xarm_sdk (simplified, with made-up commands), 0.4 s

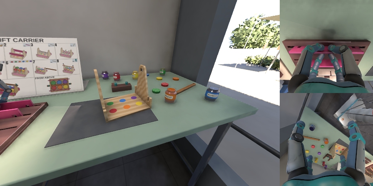R 363 -318 317, 0 0 -100, 0 100 0, 126, tips 0 -73 123, 72 0 123, 0 72 123, -72 0 123. L 490 432 25, -1 1 -100, 82 -58 -1, 18, tips 0 15 123, 16 0 123, 0 -16 123, -16 0 123. Base. Head -8 27. Camera 168 -12 200, 88 -12 -46, -14 -99 0
right.set_servo_cartesian([363.3, -318.0, 316.5, 180.0, -0.1, 180.0])
right.set_gripper_position(850)
right.move_thumb(0.0, -72.5, 123.2)
right.move_index(72.4, 0.0, 123.3)
right.move_middle(0.0, 72.4, 123.3)
right.move_ring(-72.4, 0.0, 123.3)
left.set_servo_cartesian([489.6, 432.2, 25.2, -179.4, 0.0, 54.9])
left.set_gripper_position(123)
left.move_thumb(0.0, 15.5, 123.1)
left.move_index(15.9, 0.0, 123.3)
left.move_middle(0.0, -16.1, 123.1)
left.move_ring(-15.9, 0.0, 123.3)
base.move(0.0, 0.0, 0.0)
head.move(-7.8, 27.1)

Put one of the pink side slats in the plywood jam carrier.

right.set_servo_cartesian([363.4, -318.1, 316.5, 180.0, -0.1, 180.0])
left.set_servo_cartesian([489.3, 432.3, 21.8, -179.4, -0.1, 54.9])
left.set_gripper_position(0)
left.move_thumb(0.0, 7.7, 123.1)
left.move_index(7.3, 0.0, 123.4)
left.move_middle(0.0, -8.6, 123.2)
left.move_ring(-7.4, 0.0, 123.4)
